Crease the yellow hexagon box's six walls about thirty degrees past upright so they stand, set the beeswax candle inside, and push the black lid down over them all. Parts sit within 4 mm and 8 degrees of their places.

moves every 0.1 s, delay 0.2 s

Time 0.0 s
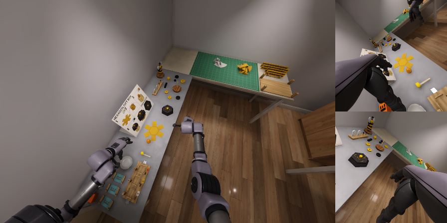C559 R535710343500600500534500594096t515488623i526605624m505606625r484606622l460602603e537634243 L430694291500600500466500406096t515512623i526395624m505394625r484394622l460398603e388635195

hold
R500503500e500503500 L500503500
R500510500e500510500 L500510500e500510500
R500518500e500518500 L500518500e500518500
R500523500e501521501 L500523500e501522500
R500526500e502520502 L500525500e502524499
R501523500e501519502 L500523500e502522499
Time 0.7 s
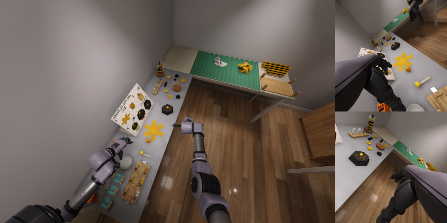C558 R534710345500600500534500594096t515488623i526605624m505606625r484606622l460602603e537633245 L430694293500600500466500406096t515512623i526395624m505394625r484394622l460398603e388635197

R500518500e500521499 L500519500e499519500
R500511500e498520497 L500511500e496514501
hold
hold
hold
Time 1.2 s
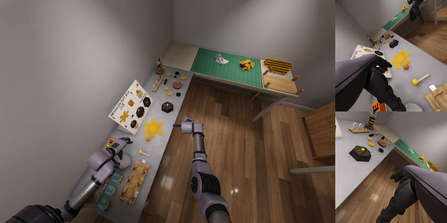C559 R534709344500600500535500594096t515488623i526605624m505606625r484606622l460602603e536633243 L429693293500600500465500406096t515512623i526395624m505394625r484394622l460398603e386635197

R500501500
L500501500
Lt505497501i500497499m500499500
Lt534476501i501487494m500492499r500497499
Lt557446489i502478488m500478495r499488496l499496497
Lt553420469i504466475m500465486r498475488l498492495
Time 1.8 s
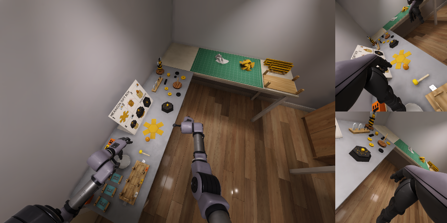C559 R534709344500600500535500594096t515488623i526605624m505606625r484606622l460602603e536633244 L429693293500600500465500406096t518510624i526393624m505393625r484394622l460398603e386634197

Lt516411454i503475479m500468484r497472484l497485488
Lt486433461i502486487m500480486r498480486l496483485
Lt477464479m500490491r499490491l497489489
Lt490491496i500501501m500497496
Lt494502506i499509508m500518511r501508507l500500499
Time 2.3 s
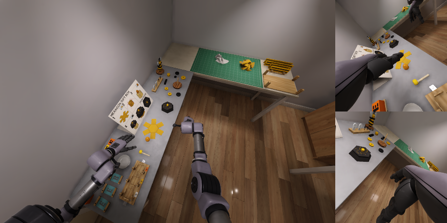C559 R534709344500600500535500594096t515488623i526605624m505606625r484606622l460602603e536633244 L429693293500600500465500406033t567404578i530359599m505353608r481362605l457383592e386634197

Lt492510513i499512511m500575517r505548519l505521512
Lt483516515i497524517m500605480r508592497l513563507
Lt477518513i498521513m500583446r507590451l516579474
Lt483512506i498514508m500536443r504553441l511556452
Lt490505500i499508504r500512461
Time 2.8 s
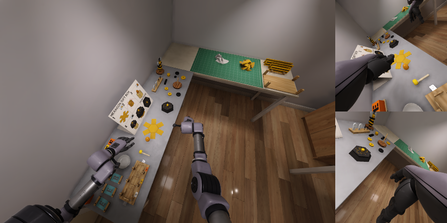C559 R534709344500600500535500594096t515488623i526605624m505606625r484606622l460602603e536633244 L429693293500600500465500406000t548411590i528377615m505444609r487434615l466426605e386634197

Lt496504502l500501483
Lt497503502m500500498r500499494l500500495
Rt505503501i500503499 Lm500500499l500500497
Rt534524502i501513494m500508499r500503499 Lt499501500r500499497
Rt557554489i502522488m500522494r499512496l499504497 Lt500500499
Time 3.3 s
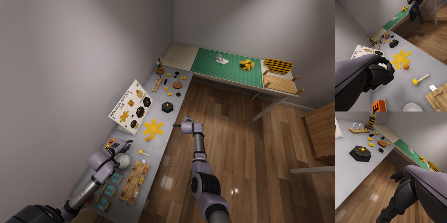C559 R534709344500600500535500594096t515488623i526605624m505606625r484606622l460602603e536633244 L429693293500600500465500406000t533422595i526390621m505460564r489463561l473464556e386634197

Rt553580469i504534475m500535486r498525488l498508495
Rt516589453i503525479m500532484r497528484l497515488
Rt486567461i502514487m500522486r498520486l496517485
Rm500513489r499510492l497511489
Rt489509496i500499501m500505495
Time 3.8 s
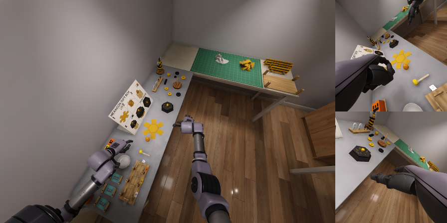C559 R534709344500600500535500594046t578580587i530640601m505644611r481634608l458612596e536633244 L429693293500600500465500406000t533422595i526390621m505460564r489463559l473464555e386634197

Rt494498505i499491508m500477515r501492507l500500499
Rt492490513i499488511m500420518r505449519l505479512
Rt484484516i497476517m500393479r508407495l513437507
Rt477482513m500419442r507412454l516421474
Rt481487507m500466444r503449441l511444452
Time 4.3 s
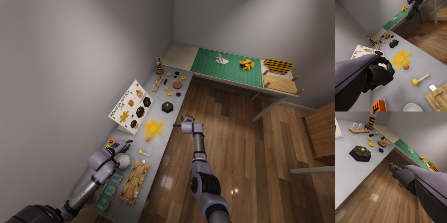C559 R534709344500600500535500594005t555595585i529632609m505598626r484608620l459606600e536633244 L429693293500600500465500406000t533422595i526390621m505460564r489463559l473464555e386634197

Rt490493502i499491504
Rt497496501m500500493r500500487l500499483
Rt498498500r500501494l500500495
R501500500r500501495l500500497
R506501501503501499500r500501497
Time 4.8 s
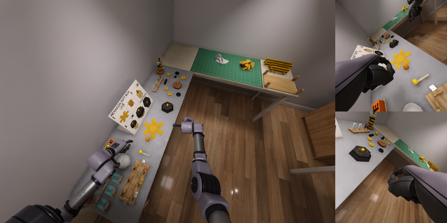C559 R534709344500600500535500594000t534579594i526610621m505540565r489536563l473536557e536633244 L429693293500600500465500406000t533422595i526390621m505460564r489463559l473464555e386634197

R514501503507504497500
R524502503511506495500
R533500504515506494500
R538499502520506493500
R542495498524505491500
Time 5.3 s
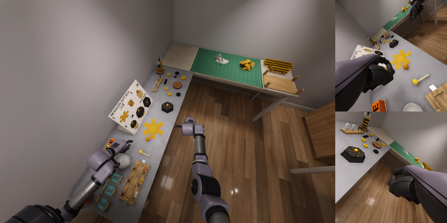C559 R542709345505599512540487591000t532578594i526610621m505540564r489538559l473536555e537636239 L429693293500600500465500406000t533422595i526390621m505460564r489463559l473464555e386634197

R540491493527501491500
R536486488528496492500
R526484481527491492500
R513484472524484493500
R500488463519478495500
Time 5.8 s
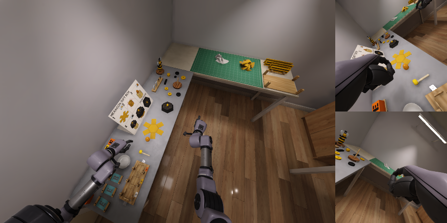C559 R563704344519582555536443574000t532578594i526610621m505540564r489538559l473536555e540647222 L429693293500600500465500406000t533422595i526390621m505460564r489463559l473464555e386634197

R492493453513473497500
R482500445505469499500
R476509437497468500500
R477516431490469500500
R479521427484472500500
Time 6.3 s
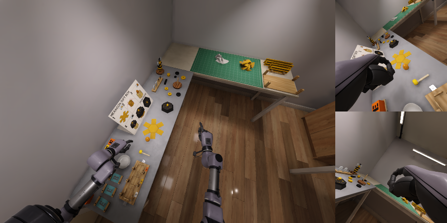C559 R558700321491566575500425566000t532578594i526610621m505540564r489538559l473536555e543655196 L429693293500600500465500406000t533422595i526390621m505460564r489463559l473464555e386634197

R483522427480476500500
R488520431478480500500
R494517438479484500500
R498513447481488499500
R500509460485492499500
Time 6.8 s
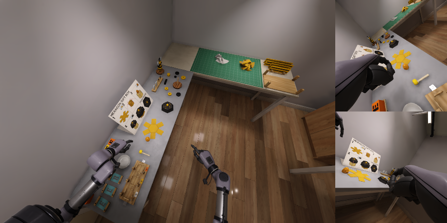C559 R548711282465585540467449580000t532578594i526610621m505540564r489538559l473536555e545655175 L429693293500600500465500406000t533422595i526390621m505460564r489463559l473464555e386634197

R501506473489495499500
R501503487494497500500
R500500497498499500500
hold
hold
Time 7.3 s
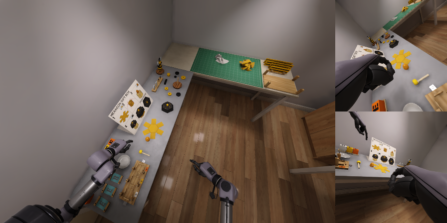C559 R548715266462591518458466584000t532578594i526610621m505540564r489538559l473536555e547654169 L429693293500600500465500406000t533422595i526390621m505460564r489463559l473464555e386634197

hold
L504510498496505500500
L510523496493512499500
L523538495490521496500
L535549493490527492500
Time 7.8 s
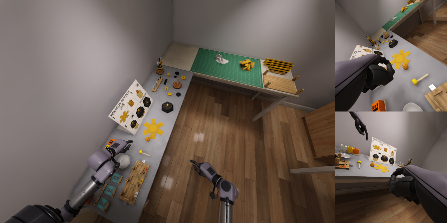C559 R548715266463591517458467584000t532578594i526610621m505540564r489538559l473536555e546654169 L430696292500600496460497408000t533422595i526390621m505460564r489463559l473464555e388636199

L551547495494531486500
R500500500 L562539497499532481500
L566526501504529477500
L564516504507523477500
L556511505509517479500
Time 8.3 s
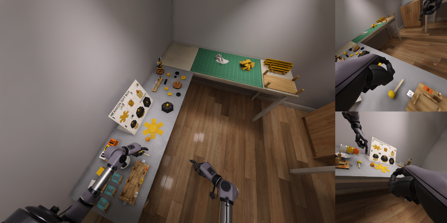C559 R548715266463591518458467584000t532578594i526610621m505540564r489538559l473536555e546654169 L455718289516597484419503441000t533422595i526390621m505460564r489463559l473464555e408650211

L543508505508512484500
L524505503505507490500
L508502502502502496500
hold
hold
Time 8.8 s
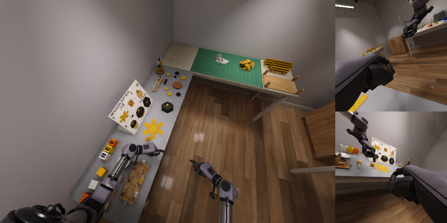C559 R548715266463591518458467584000t532578594i526610621m505540564r489538559l473536555e546654169 L479722291540591488413533464000t533422595i526390621m505460564r489463559l473464555e418654220

hold
B501498503
B503495508
B505491514
B508488520
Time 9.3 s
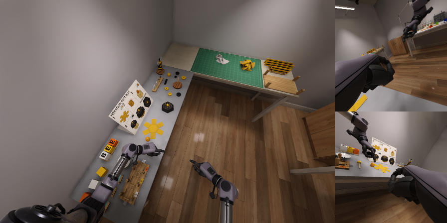C559 R548715266463591517457467584000t532578594i526610621m505540564r489538559l473536555e547654170 L478723291540591489413534463000t533422595i526390621m505460564r489463559l473464555e419654220

B510484525
B512481531
B514478536
B516475542
B518471548
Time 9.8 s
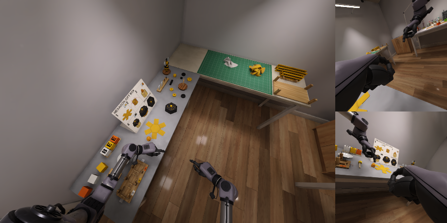C558 R554711269462591516456467583000t532578594i526610621m505540564r489538559l473536555e554650172 L483719292540591490414534462000t533422595i526390621m505460564r489463559l473464555e425650220

B520468552
B523466557
B524464560
B526461565
B528459569
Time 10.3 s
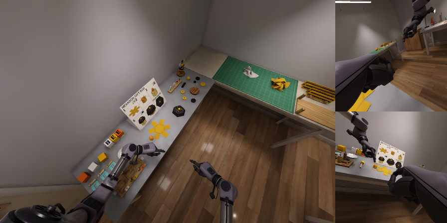C558 R551713272462591516454467583000t532578594i526610621m505540564r489538559l473536555e553652176 L481720295540591490415534460000t533422595i526390621m505460564r489463559l473464555e423652221

B529457573
B530456574
B531454577
B533452580
B534451582
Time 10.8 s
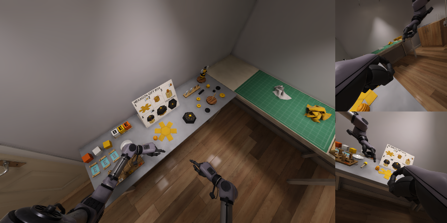C558 R551718270462591515454467582000t532578594i526610621m505540564r489538559l473536555e554657174 L480725292540591491415534459000t533422595i526390621m505460564r489463559l473464555e424656218

B534451584
B534451584
B535450584
B535450585
B536449587
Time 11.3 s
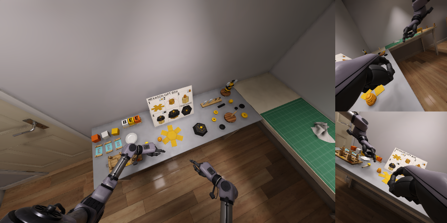C559 R552716269462591515453467582000t532578594i526610621m505540564r489538559l473536555e556655172 L481723290540591491415534459000t533422595i526390621m505460564r489463559l473464555e425654216

B536449587
B535449585
B534451583
B534451583
B533452581
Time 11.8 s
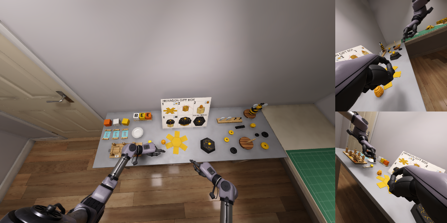C559 R547715271462591515453467582000t532578594i526610621m505540564r489538559l473536555e551654175 L476722292540591491415534459000t533422595i526390621m505460564r489463559l473464555e420653218

B532453580
B530455575
B529457573
B528459569
B526461564
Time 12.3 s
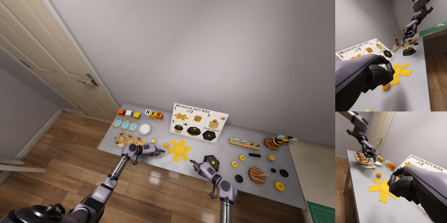C559 R549714270462591515453467582000t532578594i526610621m505540564r489538559l473536555e553653174 L478721292541591491415534459000t533422595i526390621m505460564r489463559l473464555e422653217

B524463561
B523465558
B521468553
B519471549
B517474544
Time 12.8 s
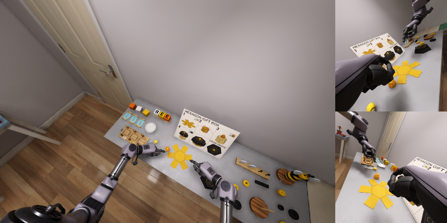C559 R550715269462591516455467583000t532578594i526610621m505540564r489538559l473536555e552654173 L480722292540591490414534461000t533422595i526390621m505460564r489463559l473464555e422653218

B514478537
B512480532
B510484526
B508487521
B506490515
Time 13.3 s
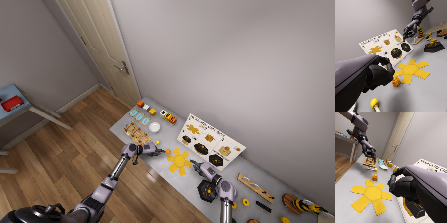C558 R549712270462591517456467583000t532578594i526610621m505540564r489538559l473536555e549651173 L478719294540591489414534462000t533422595i526390621m505460564r489463559l473464555e419651221

B503494510
hold
hold
hold
hold
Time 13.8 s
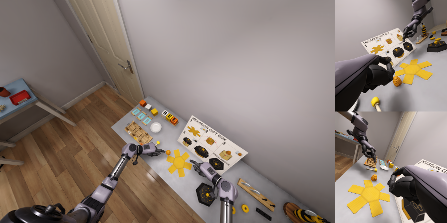C559 R548717264463591517458467584000t532578594i526610621m505540564r489538559l473536555e546656167 L478724289540591489413533464000t533422595i526390621m505460564r489463559l473464555e418655218

R499514498 L508510495
R498530496 L516521489
R499542495 L523531485
R498548495 L525536485
R497550495 L523539486
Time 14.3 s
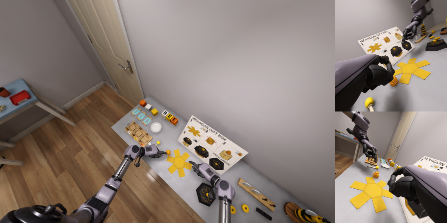C559 R548727262462591517458467584000t532578594i526610621m505540564r489538559l473536555e547656170 L484732285540591489413534464000t533422595i526390621m505460564r489463559l473464555e425656218

R498546496 L519537489
R498539498 L513533492
R498533499 L509529495
R499524499 L504522497
R499516499 L502515499
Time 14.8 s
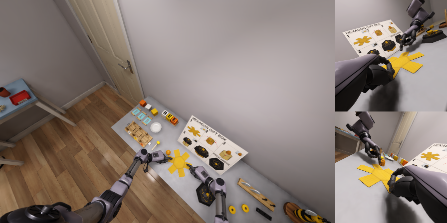C559 R546751261462591518458466584000t532578594i526610621m505540564r489538559l473536555e551657185 L493751280540591489413534464000t533422595i526390621m505460564r489463559l473464555e436657227

R500509499 L500508499
R500503500
L500502500
Li500503501
hold
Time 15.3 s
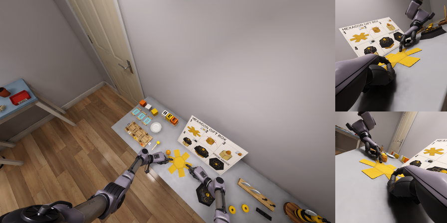C559 R546755261462591518458466584000t532578594i527612621m505540564r489538559l473536555e553656191 L494755280541591489413534464000t533422595i527388621m505460564r489463559l473464555e438657232

Ri500498501 L500501500i500504501
Ri500497501
R499502499 L499502499
R496502495i500497502 L496501496i500504502
R492501490 L492501491
R486502483i500496502 L486502484
R482502479i500497501 L482502479i500505502
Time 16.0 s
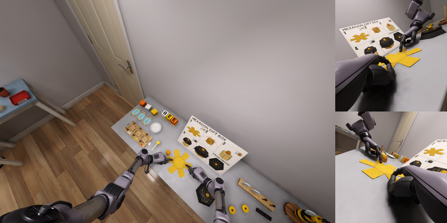C559 R545755259462591518458466584000t532578594i527612621m505540564r489538559l473536555e552656188 L493755278541591489413534464000t533422595i527388621m505460564r489463559l473464555e437657230

R480502476 L481501476
R481502476i500496501 L482501476i499506502
R485501481 L485502481i499507502
R489500486i499494502 L489500486
R493491492i499494502 L494491492
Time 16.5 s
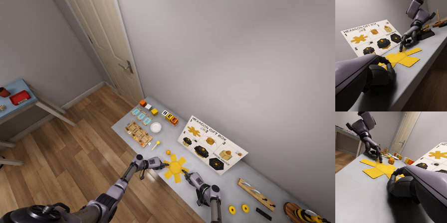C559 R536755249462591518458466584000t532578594i527612620m505540564r489538559l473536555e545657177 L484755268541591489413534464000t533422595i527388621m505460564r489463559l473464555e430657219

R497481495i499494502 L497482496
R499475499i500499500 L499475499i500500501
R500472501499501501500i500503499 L501471500498499500500i500496499
R496473500493504507500 L502474497490494500500
R492474500486508515500 L503476494479487499500i500497499
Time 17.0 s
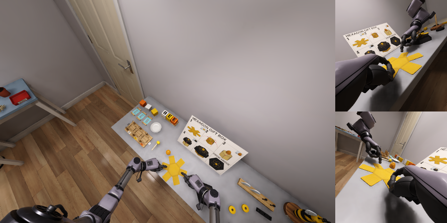C559 R535745247462591517458467585000t532578594i526608622m505540564r489538559l473536555e540655166 L483745266540591488413533463000t533422595i526393623m505460564r489463559l473464555e426655209

R488476502477514523500i500501500 L505477492466478498500
R486478502470519529500 L507479492457471498500
R487479503466522530500 L507480494454468498500
R488480505463522530500 L507481497453466498500
R490481508462523529500 L506484500453464498500
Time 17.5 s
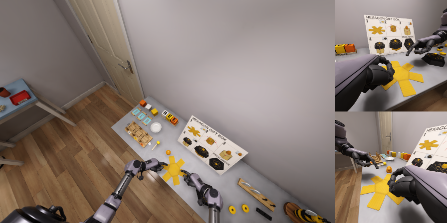C559 R528732247429570496493498600000t532578594i526610621m505540564r489538559l473536555e536655164 L486732261554571456439497421000t533422595i526390622m505460564r489463559l473464555e426654200

R493485508462523527500 L505487504455463498500
R495489509462524525500 L504490506456462498500
R496492511460525524500 L502493509456460497500
R498496511460525522500 L499497511458460497500
R500500510460525520500 L497500511459460497500
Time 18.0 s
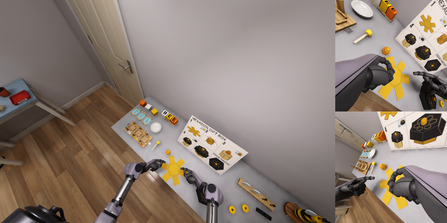C559 R522722252403523501517567572000t532578594i526610621m505540564r489538559l473536555e534656168 L489724264589529464495429430000t533422595i526390622m505460564r489463559l473464555e429652194

R501504510461525518500 L495504511462461497500
R502508509465523515500 L493507511466464498500
R502513506472518511500 L493512508473471498500
R500516505479513507500 L495516505480478498500
R489518508488505504500 L498517503490488499500
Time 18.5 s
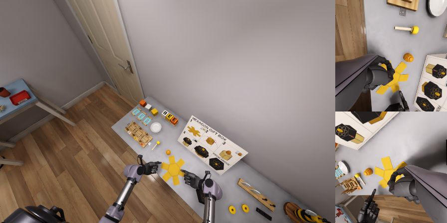C559 R523725257406504534508599509000t532578594i526610621m505540564r489538559l473536555e533656174 L487726271598516514518402493000t533422595i526390622m505460564r489463559l473464555e431652192

R479518510497497503500 L500515501497496500500
R482516508 L501513500
R495512502 L502509500
R500507499 L502506499
hold
